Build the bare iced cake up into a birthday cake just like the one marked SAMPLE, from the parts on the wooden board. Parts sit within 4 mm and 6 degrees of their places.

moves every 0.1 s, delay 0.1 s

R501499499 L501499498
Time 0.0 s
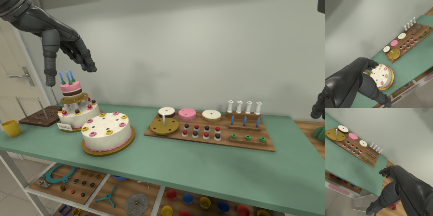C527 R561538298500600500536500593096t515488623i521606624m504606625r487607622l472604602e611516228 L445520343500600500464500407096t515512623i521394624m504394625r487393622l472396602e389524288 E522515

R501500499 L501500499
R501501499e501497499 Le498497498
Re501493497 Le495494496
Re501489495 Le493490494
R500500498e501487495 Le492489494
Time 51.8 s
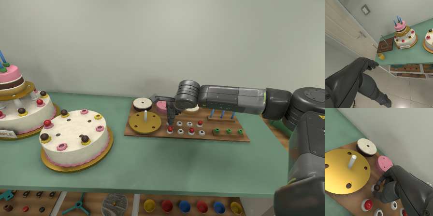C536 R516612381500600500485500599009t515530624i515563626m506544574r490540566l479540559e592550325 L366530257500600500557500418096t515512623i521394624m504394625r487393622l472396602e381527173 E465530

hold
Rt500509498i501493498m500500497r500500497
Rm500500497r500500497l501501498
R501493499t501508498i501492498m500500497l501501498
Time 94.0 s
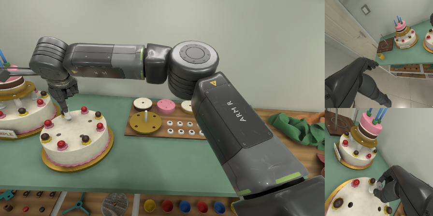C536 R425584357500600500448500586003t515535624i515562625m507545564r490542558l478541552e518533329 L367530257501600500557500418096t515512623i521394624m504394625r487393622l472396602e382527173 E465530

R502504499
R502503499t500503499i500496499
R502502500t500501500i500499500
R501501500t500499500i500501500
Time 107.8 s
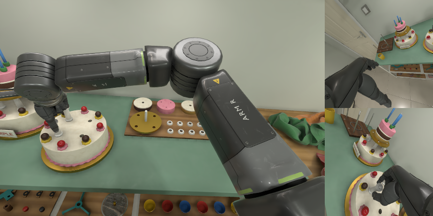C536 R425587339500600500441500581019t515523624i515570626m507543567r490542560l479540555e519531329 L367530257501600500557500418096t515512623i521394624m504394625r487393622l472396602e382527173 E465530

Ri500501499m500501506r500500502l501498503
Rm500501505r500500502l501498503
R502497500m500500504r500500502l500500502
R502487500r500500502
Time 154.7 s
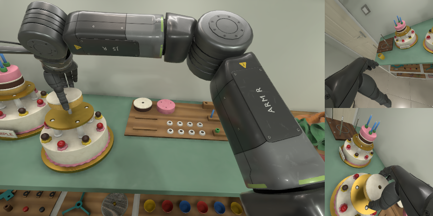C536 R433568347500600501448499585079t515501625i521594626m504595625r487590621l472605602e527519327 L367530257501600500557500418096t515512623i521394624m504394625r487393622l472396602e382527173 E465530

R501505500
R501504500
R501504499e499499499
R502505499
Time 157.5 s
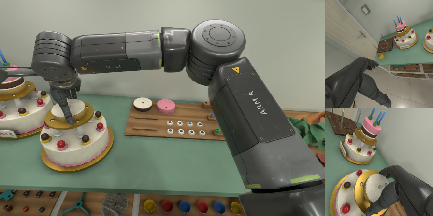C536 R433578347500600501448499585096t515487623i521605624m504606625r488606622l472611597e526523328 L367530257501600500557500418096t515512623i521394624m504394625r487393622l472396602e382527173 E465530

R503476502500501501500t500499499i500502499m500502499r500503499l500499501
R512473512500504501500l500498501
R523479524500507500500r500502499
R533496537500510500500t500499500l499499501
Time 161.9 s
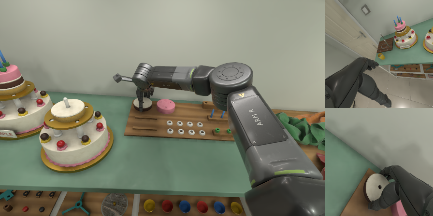C537 R484612409500600500499500600083t515499625i521596626m504597625r488593621l472604602e546545338 L367530256501600500557500418096t515512623i521394624m504394625r487393622l472396602e382527172 E465530

Rl500501500
R501492499r500496500
R501480499501499500500
R496465494501497500500r500498500l500499501
R487454484500494500500
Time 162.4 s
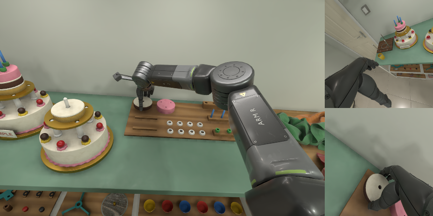C537 R484607409500600500498500600083t515499625i521596626m504597625r487591621l472604603e547542337 L367530256501600500557500418096t515512623i521394624m504394625r487393622l472396602e382527172 E465530

R477452471500492500500
R469457460500490500500
R464461454500488500500
R462463453499487500500l500501499e490476492
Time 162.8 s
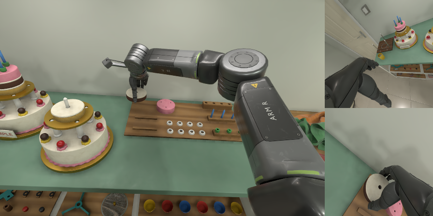C537 R474590397500600501487499599083t515499625i521596626m504597625r487592622l472603603e547533335 L367530256501600500557500418096t515512623i521394624m504394625r487393622l472396602e382527173 E465530

R461463452499486500500e486477492
R462463452500486500500
R463463453500487500500r501498500l500503498
R463463453500487500500
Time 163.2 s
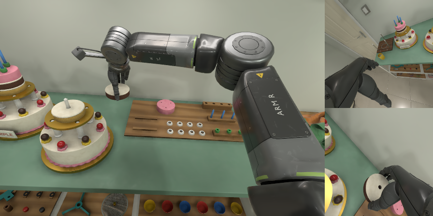C536 R458576378500600501468499595083t515499625i521596626m504597625r487592622l472604602e542524332 L366530257501600500557500418096t515512623i521394624m504394625r487393622l472396602e382527173 E465530

R462463453499487500500
R462463453499488500500
R463468453500490500500
R465478455500493500500
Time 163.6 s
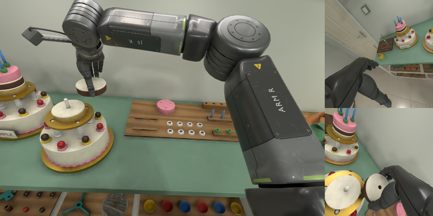C536 R442562359500600500453500588083t515499625i521596626m504597625r488592622l472607600e532518327 L366530257501600500557500418096t515512623i521394624m504394625r487393622l472396602e382527173 E465530

R473493464500495501500e477490488
R485509480e487498495
R496515493
R501509499
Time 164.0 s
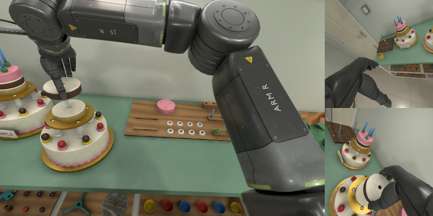C536 R433561348500600500448500585083t515499625i521596626m504597625r488592622l472607600e526516325 L367530257501600500557500418096t515512623i521394624m504394625r487393622l472396602e382527173 E465530

hold
hold
hold
hold
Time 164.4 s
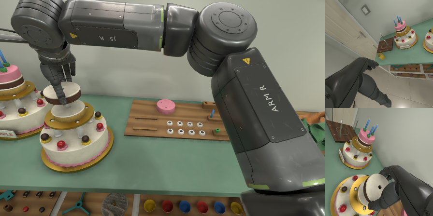C536 R433562347500600500448500585083t515499625i521596626m504597625r488592622l472607600e526516325 L367530257501600500557500418096t515512623i521394624m504394625r487393622l472396602e382527173 E465530

R502501499
R503502499499500500500
R503503499
R502504500
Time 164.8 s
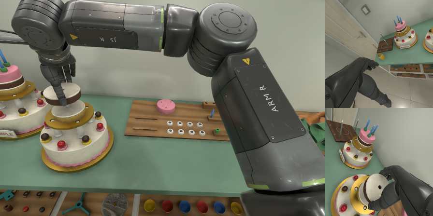C536 R433563347500600500448500585083t515499625i521596626m504597625r488592622l472607600e526517325 L367530257501600500557500418096t515512623i521394624m504394625r487393622l472396602e382527173 E465530

R501504500
R501504500
R501504499
R502504499
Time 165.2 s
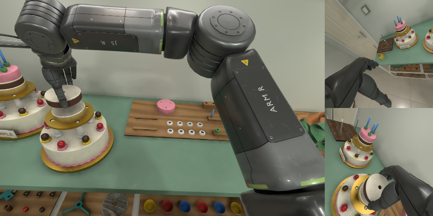C536 R433565347500600499448500585083t515499625i521596626m504597625r488592622l472607600e526517326 L367530257501600500557500418096t515512623i521394624m504394625r487393622l472396602e382527173 E465530

R502504499
R502504500
R501505500
R501505500
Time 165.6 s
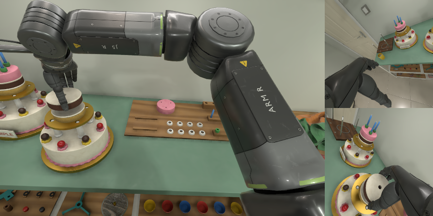C536 R433568347500600499448500585083t515499625i521596626m504597625r488592622l472607600e526518326 L367530257501600500557500418096t515512623i521394624m504394625r487393622l472396602e382527173 E465530

R501505500
R502505500
R502505500
R502504499
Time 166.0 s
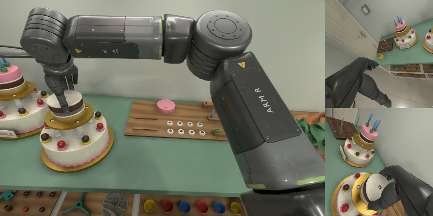C536 R433570347500600499448500585083t515499625i521596626m504597625r488592622l472607600e526519327 L367530257501600500557500418096t515512623i521394624m504394625r487393622l472396602e382527173 E465530

R501503499
R501503500t500508501i499495501m500497500r500499500
R501502500t500499500i500499500m500499500r500499500
Ri500501500m500501500r500501500l500501499
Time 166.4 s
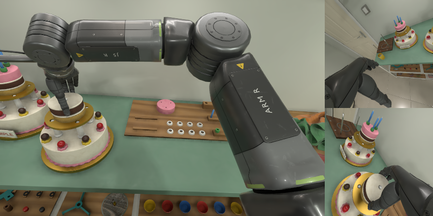C536 R433572347500600499448500585084t515498625i521596626m504597625r488592622l472607600e526520327 L367530257501600500557500418096t515512623i521394624m504394625r487393622l472396602e382527173 E465530

R502499499t500499500i500502500m500502500r500502500l500502499
Rt500499500i500503500m500503500r500503500l500503498
Rt500498500i500503500m500503500r500503500l500503498
Rt500493499i500506499m500507500r500511500l500507495
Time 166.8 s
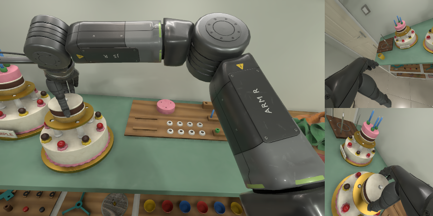C536 R433572347500600499448500585089t515495625i521599625m504600625r488594622l472609599e526520327 L367530257501600500557500418096t515512623i521394624m504394625r487393622l472396602e382527173 E465530

Ri500505499r500509500l500505496
Rt500495499r500507500l500502499
R502499500r500504500l500498502
Ri500501500l500496503
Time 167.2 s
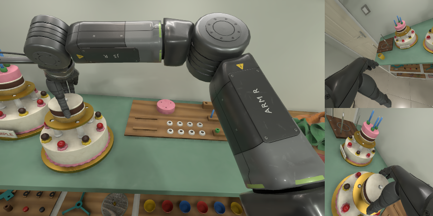C536 R433572347500600499448500585096t515488623i521605624m504606625r487605622l472614595e526520327 L367530257501600500557500418096t515512623i521394624m504394625r487393622l472396602e382527173 E465530

Rl500496503
R502499500l500496503
Rl500497503
Rl500496503
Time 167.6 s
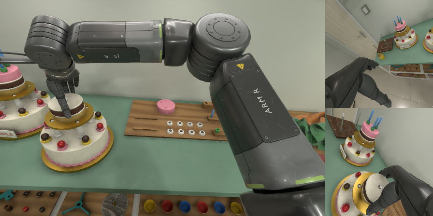C536 R433572347500600499448500585096t515488623i521605625m504606625r487607622l472608600e526520327 L367530257501600500557500418096t515512623i521394624m504394625r487393622l472396602e382527173 E465530

R501496500l500496503
R501485500
R505475502t500498499i500503499m500502499r500502499l500501499
R522484515
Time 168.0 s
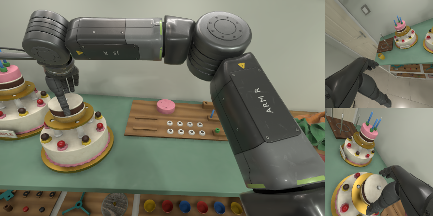C536 R433568347500600500448500585096t515488623i521605624m504606625r487607622l472605602e527518326 L367530257501600500557500418096t515512623i521394624m504394625r487393622l472396602e382527173 E465530

R541501530500501500500
R555518541500502500500m500501500
R558524543e550516513
R558527542500502500500e550519510
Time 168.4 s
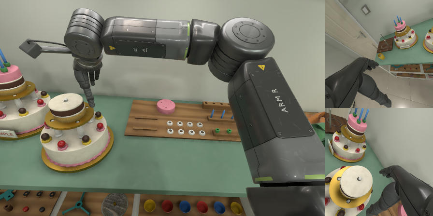C536 R452572361500600500449500586096t515486622i521607624m504608624r487609621l472606601e544523331 L367530257501600500557500418096t515512623i521394624m504394625r487393622l472396602e382527173 E465530

R557526541e547518506
R556527542500502500500
R556526542500502500500
R557526543501502500500
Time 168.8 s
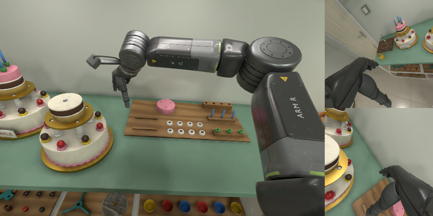C536 R474583378500600499451500587096t515486622i521607624m504609624r487609621l472606601e562531333 L366530257501600500557500418096t515512623i521394624m504394625r487393622l472396602e382527173 E465530

R558526543501502500500
R558527542500502500500
R557526542500502500500e526519495
R555526541e519516497
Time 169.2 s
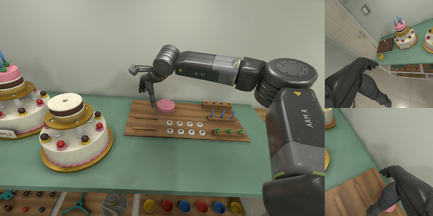C537 R496594395500600500453500589096t515486622i521607624m504608624r487609621l472606601e575540332 L366530257501600500557500418096t515512623i521394624m504394625r487393622l472396602e382527173 E465530

R550524538501501500500
R539522528
R524517517501501500500
R510509507
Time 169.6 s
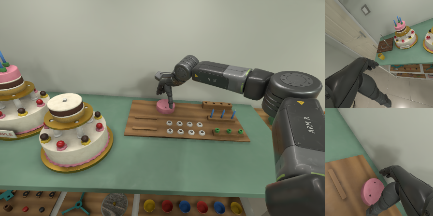C537 R512603407500600500454500589096t515486622i521607624m504608624r487609621l472606601e579545331 L366530257500600500557500418096t515512623i521394624m504394625r487393622l472396602e381527172 E465530

R504502502
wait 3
R500499499
hold
hold
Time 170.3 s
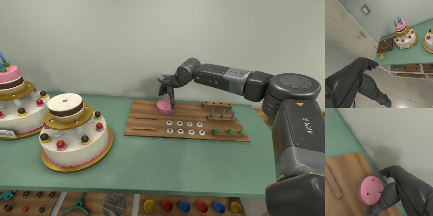C537 R513604408500600500455499589096t515486622i521607624m504608624r487609621l472606601e580545331 L366530257500600500557500418096t515512623i521394624m504394625r487393622l472396602e382527173 E465530

hold
R499499498
hold
hold
R500498499
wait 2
R499506498
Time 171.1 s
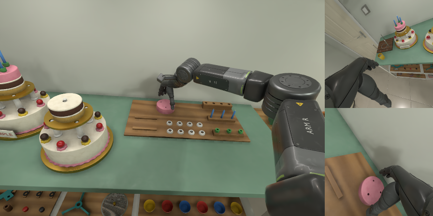C537 R512604408500600500455500589096t515486622i521607624m504608624r487609621l472606601e579545331 L366530257500600500557500418096t515512623i521394624m504394625r487393622l472396602e382527173 E465530

R498514498t500502501i500497501m500497501r500497501l500498501
R499517498t500503501m500499500l500498502
R500513499t500508502i500495501m500498500r500493501l500495503
R500508499t500503501i500497501m500496500r500496500l500498501
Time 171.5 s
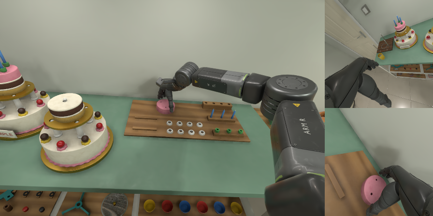C537 R512609407500600500455500589096t515488623i521604625m504607625r487606622l472605602e579547332 L366530257500600500557500418096t515512623i521394624m504394625r487393622l472396602e382527173 E465530

Ri500496501r500496500l500499501
Rt500504500i500494500m500495500r500496500l500501500
Rt500507501i500495500m500494501r500495500
Rt500507501i500496500m500494501r500495500l500498501
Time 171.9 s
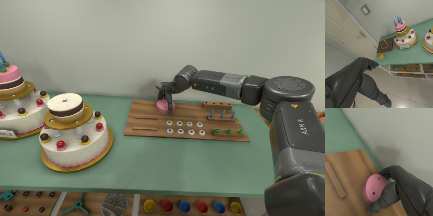C537 R512611407500600500455500589091t515494624i521597626m504601625r488599622l472603603e579548332 L366530257500600500557500418096t515512623i521394624m504394625r487393622l472396602e382527173 E465530

Rt500501500i500501500m500494500r500496500l500497502
Rr500495500
Rt500507501i500496501m500499500l501496502
Rt500515502i500492501m500499500l501493503
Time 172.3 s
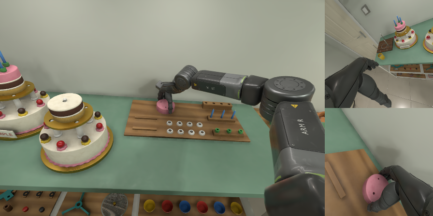C537 R512611407500600500455500589088t516495624i521598625m504596625r488593622l472599605e579548332 L366530257500600500557500418096t515512623i521394624m504394625r487393622l472396602e382527173 E465530

Rt500520502i500490501m500497500
Rm500495500
Ri499490501m500494500r500497500
hold
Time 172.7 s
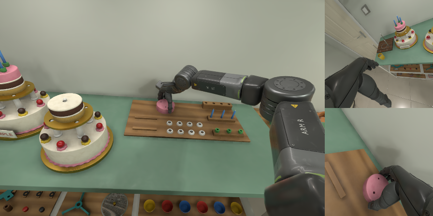C537 R512611407500600500455500589082t515500625i521596626m504597625r488592622l473593608e579548332 L366530257500600500557500418096t515512623i521394624m504394625r487393622l472396602e382527173 E465530

R500492499i500490501r500497500
R500480499500501500500r500497500
R494465494500505500500
R482456485500509500500e493478500
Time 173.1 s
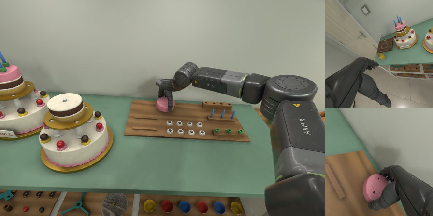C537 R511605407500600500457500590081t516500625i521595626m504596625r487591622l473593608e579545331 L366530257500600500557500418096t515512623i521394624m504394625r487393622l472396602e382527172 E465530

R467454475500513500500
R456460466500516500500
R449466461500518499500
R447467460500520499500
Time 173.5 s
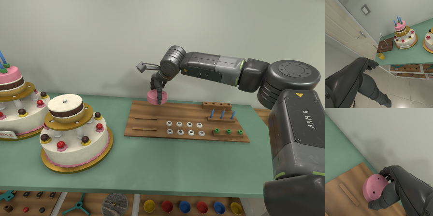C536 R495589395500600500476500597081t516500625i521595626m504596625r487591622l473593608e571536333 L366530257500600500557500418096t515512623i521394624m504394625r487393622l472396602e381527173 E465530

R447467460499522500500e448470502
R448467460499522500500e442469498
R449468460500522500500e439472494
R448467460500522500500e436475489
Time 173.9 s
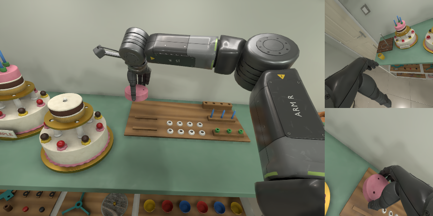C536 R474576379500600500506500600081t516500625i521595626m504596625r487591622l473593608e550524332 L366530257501600500557500418096t515512623i521394624m504394625r487393622l472396602e382527173 E465530

R449468460500522500500
R448467460500522500500t499515501
R448467460500520500500
R449468460500518500500
